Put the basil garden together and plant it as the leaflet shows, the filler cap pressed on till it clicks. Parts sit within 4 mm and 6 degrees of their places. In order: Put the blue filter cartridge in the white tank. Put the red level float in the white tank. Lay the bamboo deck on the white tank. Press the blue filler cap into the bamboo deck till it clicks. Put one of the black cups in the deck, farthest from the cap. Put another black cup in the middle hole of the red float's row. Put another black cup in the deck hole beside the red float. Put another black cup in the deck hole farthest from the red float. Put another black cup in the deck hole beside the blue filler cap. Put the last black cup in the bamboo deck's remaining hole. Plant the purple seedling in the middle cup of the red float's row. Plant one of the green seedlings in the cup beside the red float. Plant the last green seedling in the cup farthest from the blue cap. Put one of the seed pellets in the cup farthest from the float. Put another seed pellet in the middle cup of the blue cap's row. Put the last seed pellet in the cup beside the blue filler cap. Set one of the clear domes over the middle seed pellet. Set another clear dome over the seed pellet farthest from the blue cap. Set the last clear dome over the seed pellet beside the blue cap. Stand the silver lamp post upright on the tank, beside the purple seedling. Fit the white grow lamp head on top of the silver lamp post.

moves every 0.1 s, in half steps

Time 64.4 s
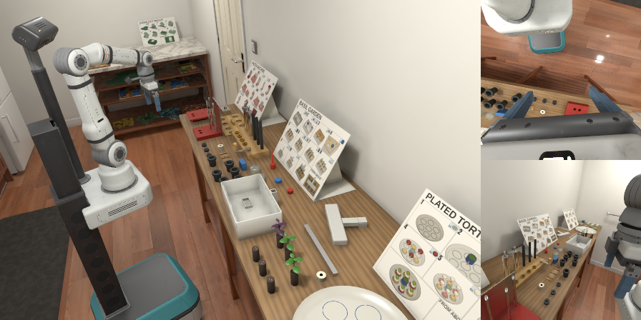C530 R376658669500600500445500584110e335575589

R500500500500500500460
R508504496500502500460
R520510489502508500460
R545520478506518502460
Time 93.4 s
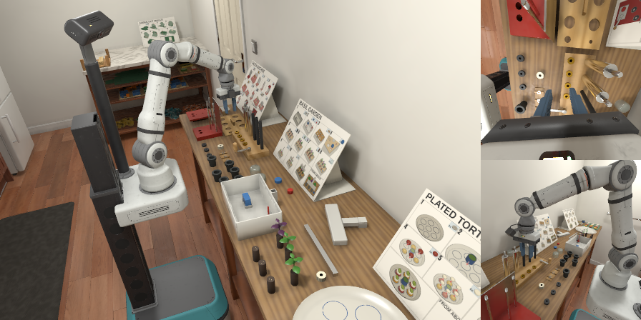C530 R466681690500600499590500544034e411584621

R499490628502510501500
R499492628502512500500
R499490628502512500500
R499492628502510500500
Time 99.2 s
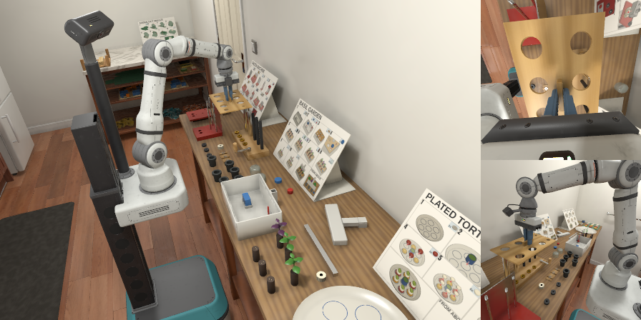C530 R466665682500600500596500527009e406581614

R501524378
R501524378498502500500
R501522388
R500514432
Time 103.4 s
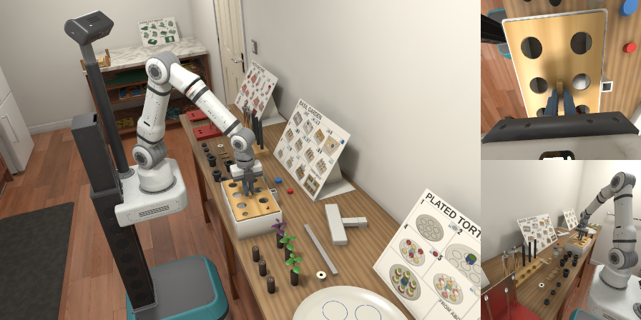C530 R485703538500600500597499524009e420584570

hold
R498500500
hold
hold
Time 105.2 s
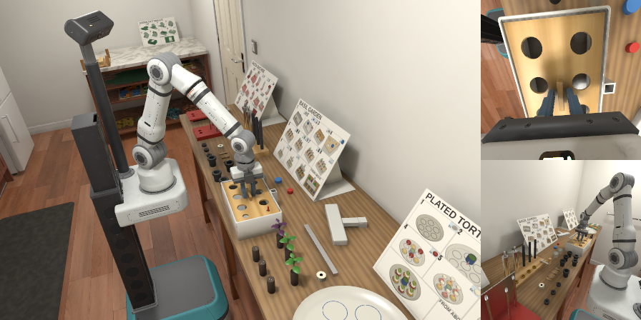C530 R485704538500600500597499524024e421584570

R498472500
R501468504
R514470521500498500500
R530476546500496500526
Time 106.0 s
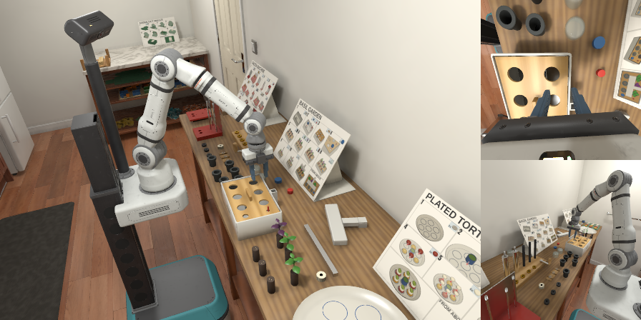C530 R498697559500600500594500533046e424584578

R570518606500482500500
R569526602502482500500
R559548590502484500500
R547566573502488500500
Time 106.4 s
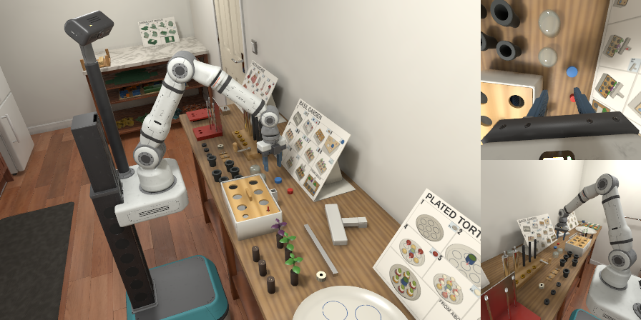C530 R512704581500600500589500545050e436590586

R528562545
R511546518
R501524504
hold
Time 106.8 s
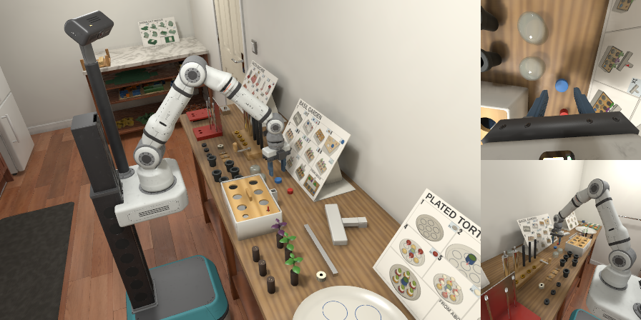C530 R515714587500600500588500547050e444595588

hold
hold
hold
R502514500
R502528500
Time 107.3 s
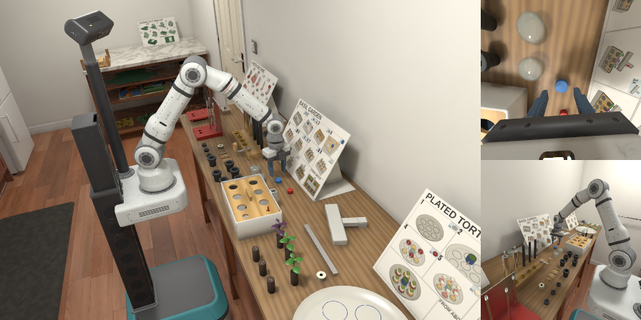C530 R515715587500600500588500547050e445595588

R500540500
R500540500500500500488
R500530500
R500516500
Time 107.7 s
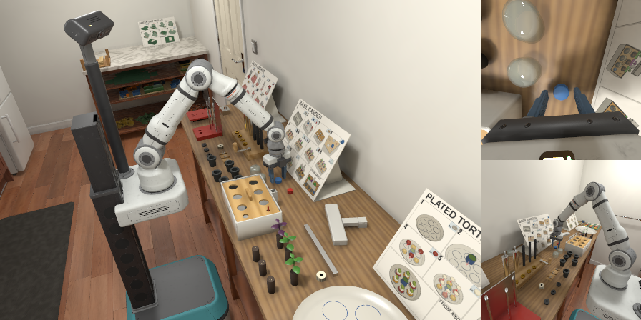C530 R516723587500600500588500547046e449599588

R500506500
R500502500
R500500500500500500462
hold
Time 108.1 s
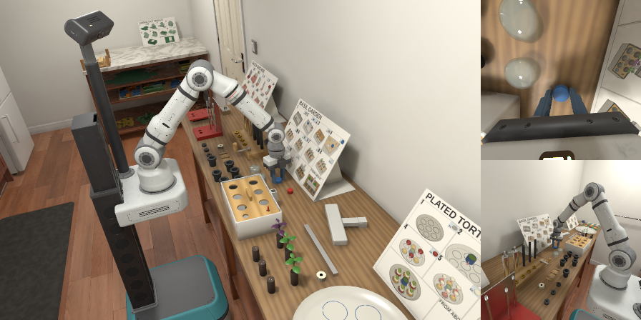C530 R516724587500600500588500547031e449599588

hold
hold
hold
hold
R500482500
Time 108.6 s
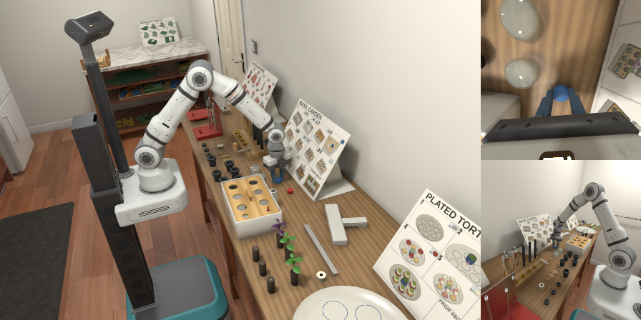C530 R515724587500600500588500547030e449599588

R500462500
R500446500
R497436497
R488426476
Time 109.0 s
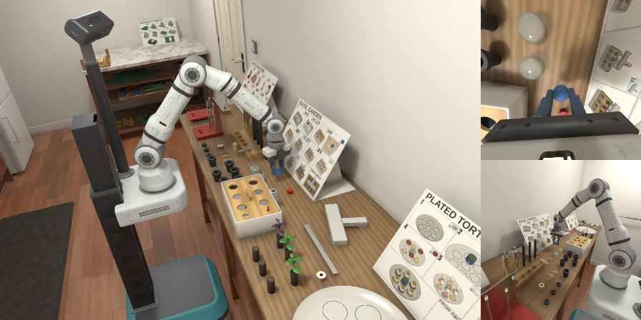C530 R515711587500600500588500547030e444595588

R476420452
R465438424
R456462406
R452478397
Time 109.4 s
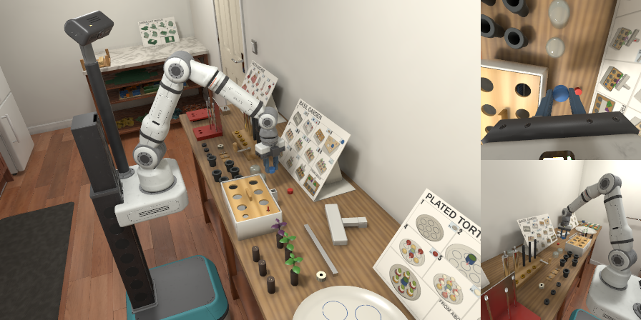C530 R507700569500600501588499547030e432588582

R449482393
R449484393
R451486393
R451484393
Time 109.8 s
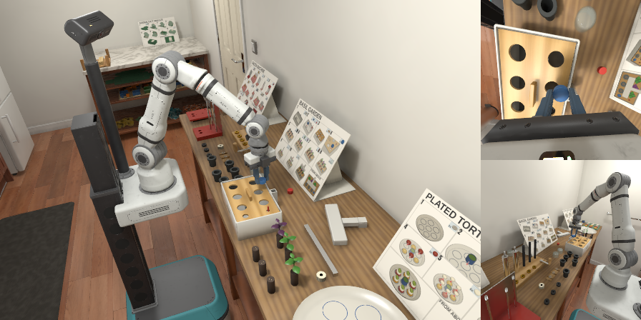C530 R497696546500600501588499547030e425585574

R449484393
R449486393
R451488395
R454496396
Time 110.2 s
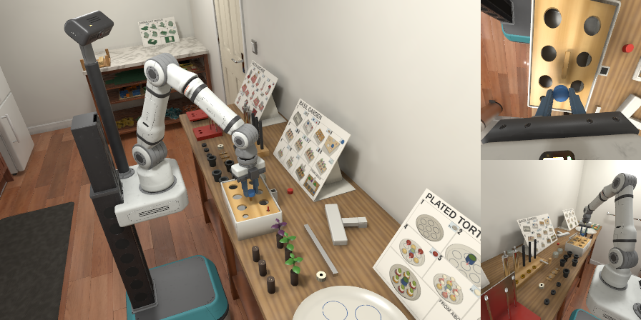C530 R486693523500600501588499547030e420584566

R456506406
R469518433
R485524465
R495516489
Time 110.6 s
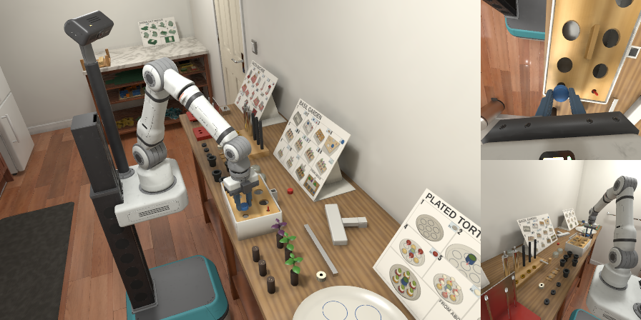C530 R480697510500600501588500547030e420586560

R500506498
hold
hold
hold
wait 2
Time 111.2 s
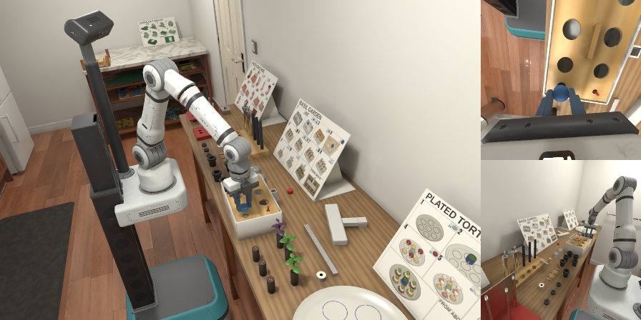C530 R480697510500600501588500547030e420587559

R500510500
R502520500
R502528500
R502528500
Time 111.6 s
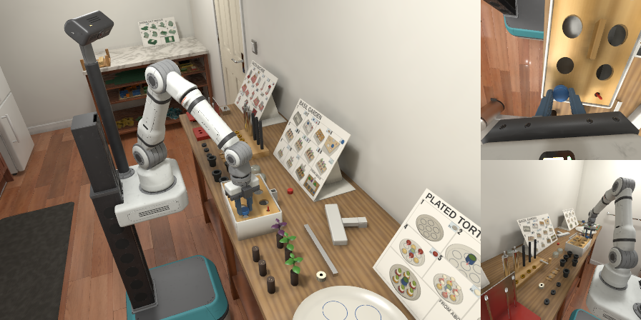C530 R481702510500600501588500547030e422588558

R500520500
R500512500
hold
hold
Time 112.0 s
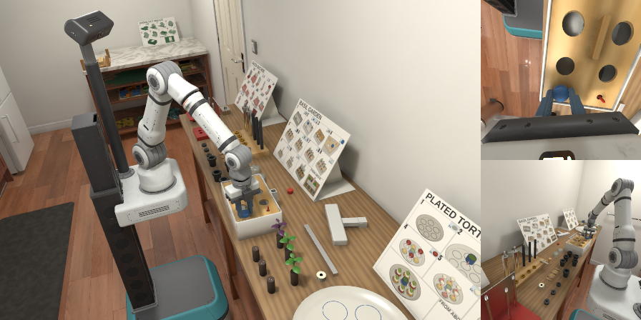C530 R481704510500600501588500547030e423589557

hold
R500502500
R500506500
R500510500
R498508500
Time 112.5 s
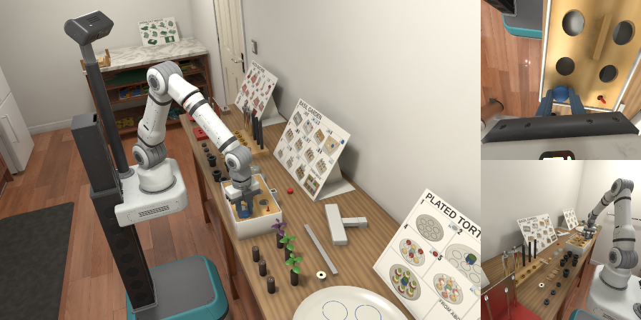C530 R481705510500600500588500547030e423589557

R498510500
hold
hold
R500504500
R500500500500500502510
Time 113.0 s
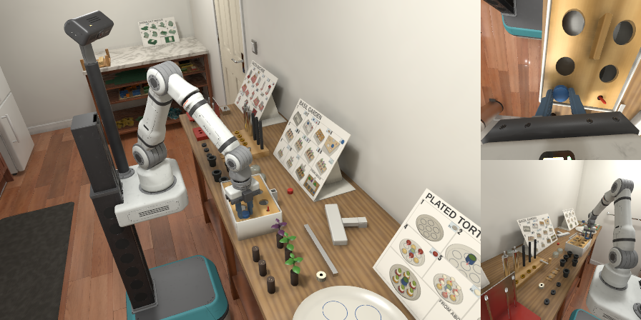C530 R481705510500600501588499547030e423589556

R500500500500500502509
hold
hold
hold
hold
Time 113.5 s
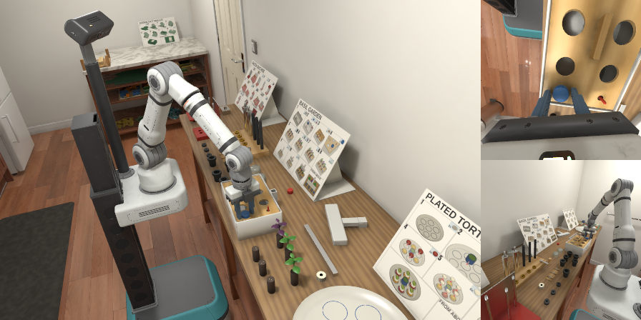C530 R481705510500600501588500547039e423589556

hold
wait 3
R498484500
R498468500
R499450502
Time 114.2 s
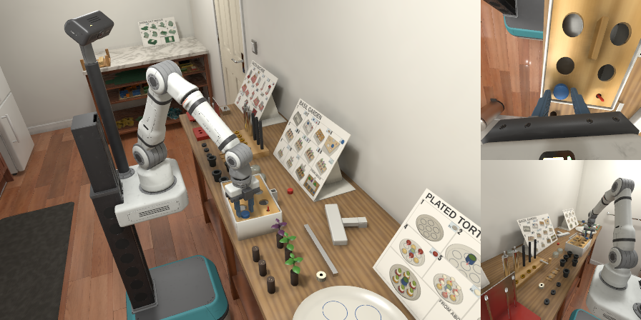C530 R481702510500600501588500547039e422588558

R499444513500498500523
R493458555500492500500
R484480601500488500500
R479496623500486500500
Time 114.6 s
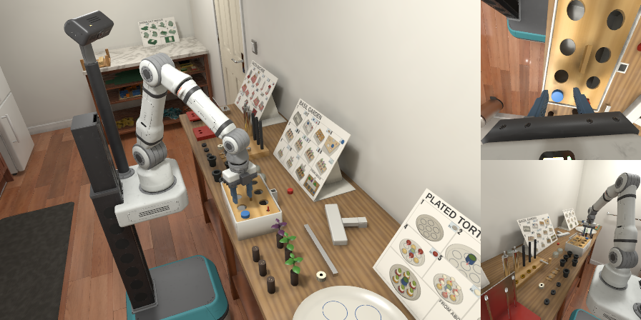C530 R479693522500600500586500552053e415583567

R479506623500484500500
R479512623500482500500
R479512625502482500500
R479510625502480500500
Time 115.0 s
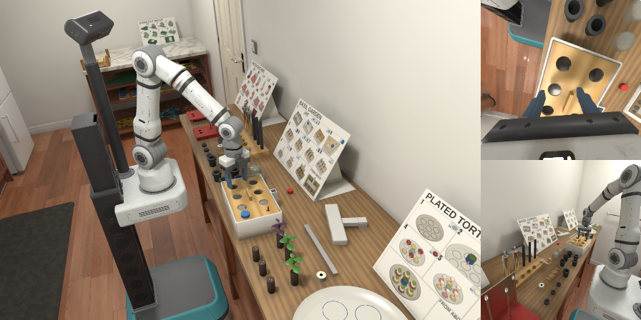C530 R474695549500600500578500562062e407578579

R479510625502480500500
R479512625502480500500
R481512624502480500500
R481510624502480501500
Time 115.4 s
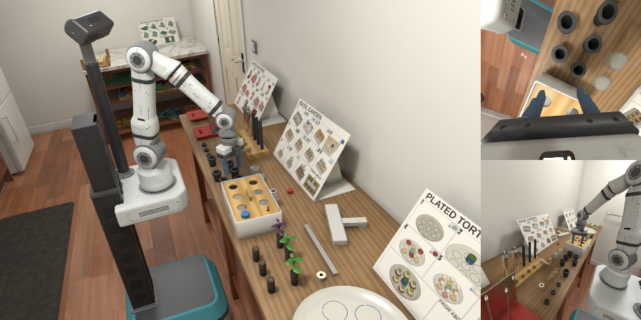C530 R469697576500600500568500573062e400576587

R479510625502482501500
R479512625502482500500
R481516624502484500500
R482522618502486500500
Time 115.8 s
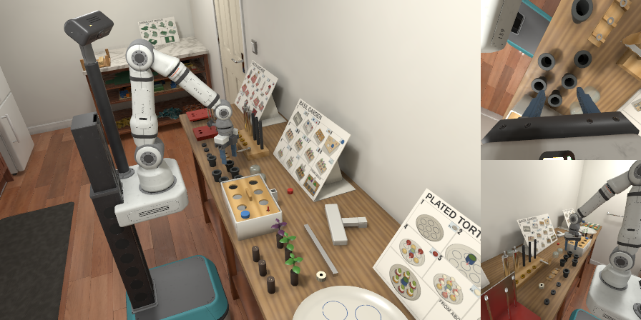C530 R464700603500600499558500582062e398576592

R483530607502488500500
R490532575502492501500
R496532540502496501500
R499520515
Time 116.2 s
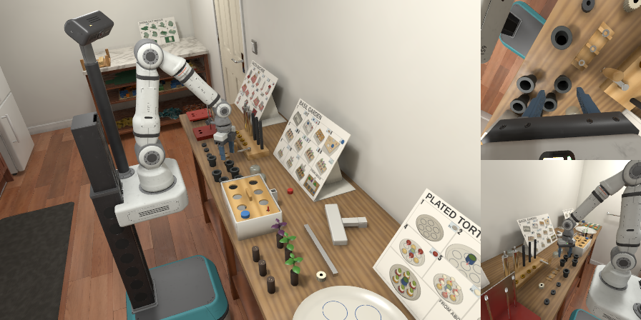C530 R462706619500600500553500585062e404577597

hold
hold
hold
hold
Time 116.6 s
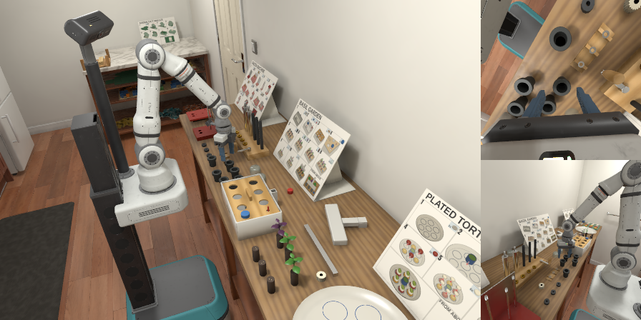C530 R462707619500600500552500585062e405578597

R502514500
R504528499
R504538499
R504540499500500500488
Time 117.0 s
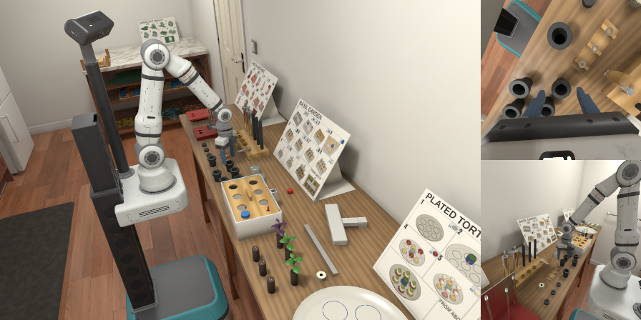C530 R462712619500600500552500585062e410579599

R502530500
R500516500
R498506500
hold
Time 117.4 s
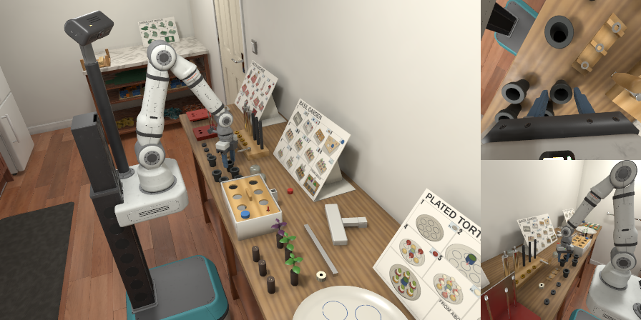C530 R462717619500600500553500585050e414580601

hold
R500500500500500500460
R500498500500500500460
R500498500500500500460
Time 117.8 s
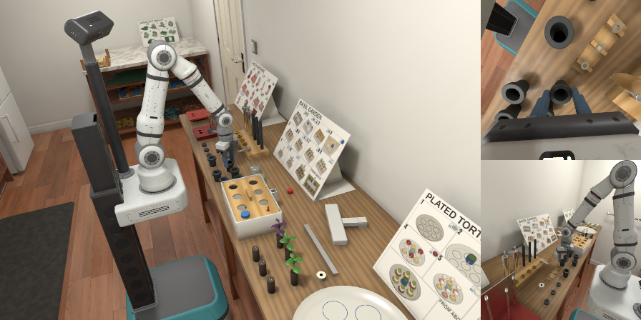C530 R462717619500600500553500585043e414580601

R500500500500500500490
R500500500500500500490
R500500500500500500490
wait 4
R500482500
R500462500
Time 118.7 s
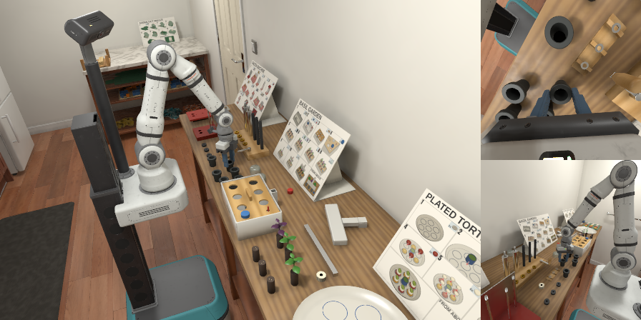C530 R463716619500600500552500585042e413580600

R500446498
R502438491500498500500
R519440458500494500500
R537448423500490500500
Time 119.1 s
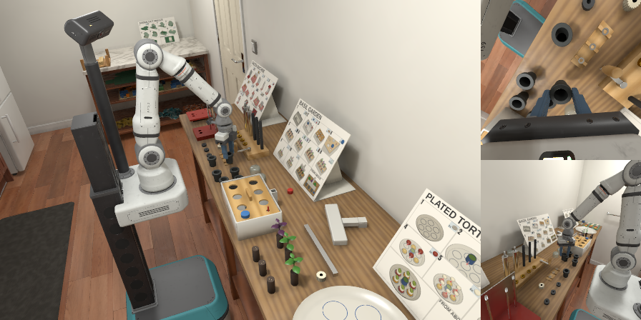C530 R464703616500600500551499586042e402577595

R546458402498488500500
R549464397498486500500
R548468395498484500500
R548470393498484500500
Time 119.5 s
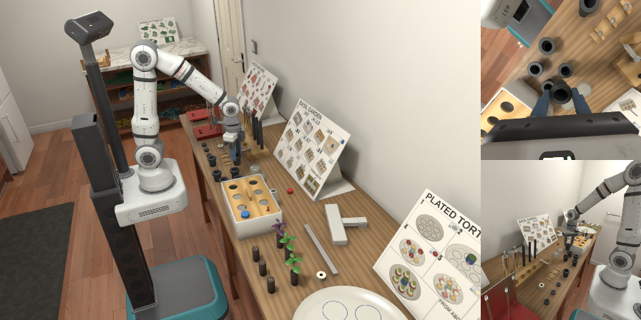C530 R474695594500600501541499591042e402577590

R548470393498484500500
R548472395498486500500
R549482397498488500500
R546492404498490499500
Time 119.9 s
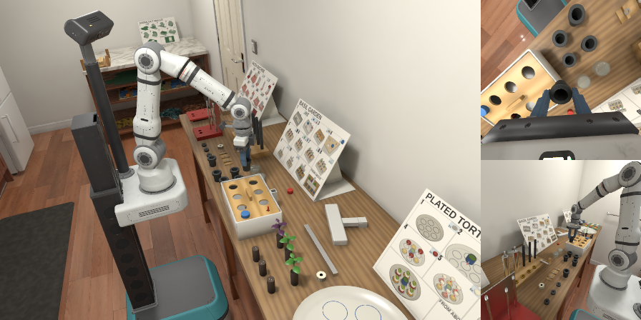C530 R485689572499600501532499595042e409578585

R533508432498492499500
R518520463
R507516486
R503506495
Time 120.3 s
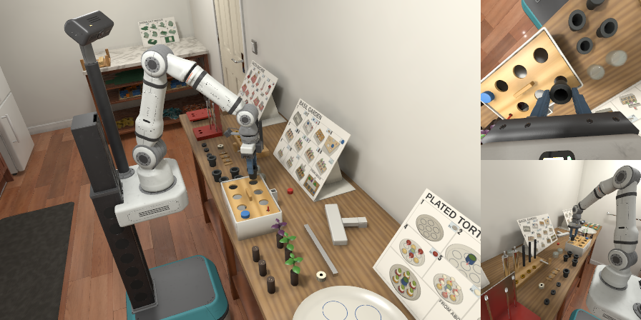C530 R490691562500600500528500596042e415580581

hold
hold
hold
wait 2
R498510500
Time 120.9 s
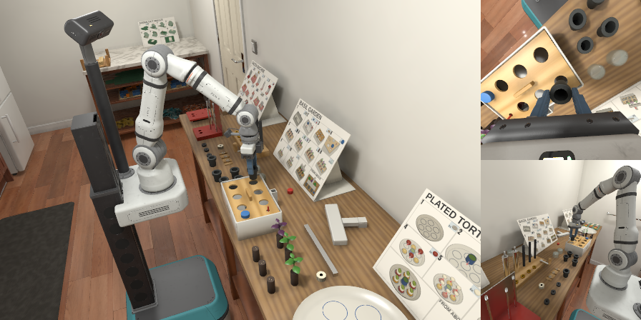C530 R490691562500600500528500596042e415580581

R498520500
R498524500
R499522502
R499516502
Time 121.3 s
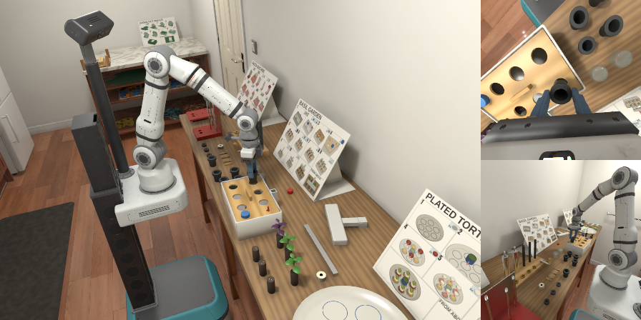C530 R489696562500600500528500596042e417581580

R500510500
hold
hold
hold
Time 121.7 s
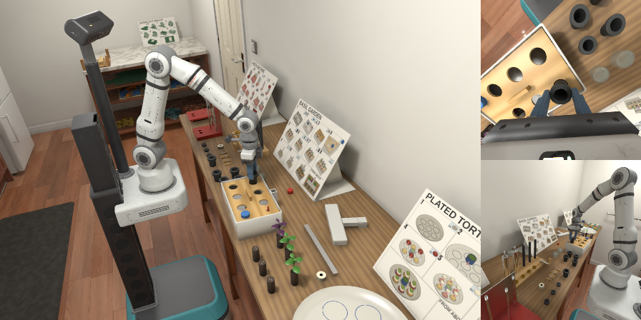C530 R489697562500600500528500596042e418581580

R500512500
R500524500
R500532500
R500532500
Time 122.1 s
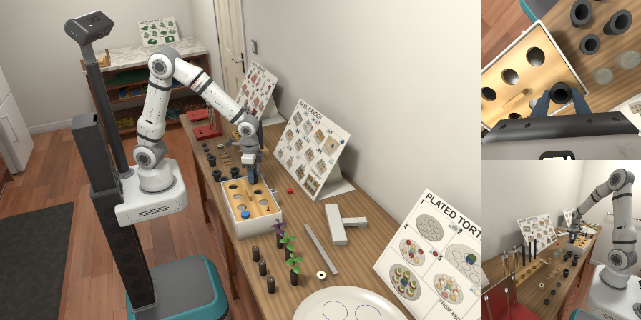C530 R489703562500600500528500596042e420582580

R500524500
R500514500500500500510
hold
hold
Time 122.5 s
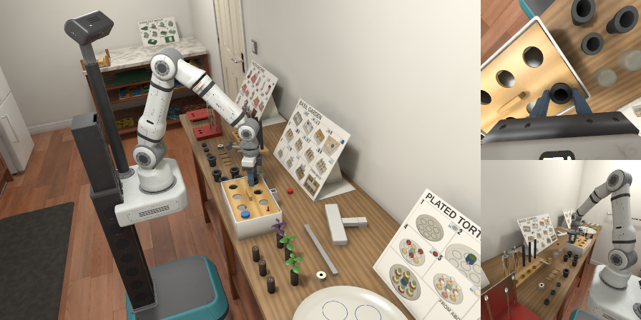C530 R489705562500600500528500596048e423583579

hold
hold
hold
R500484500
R499472504
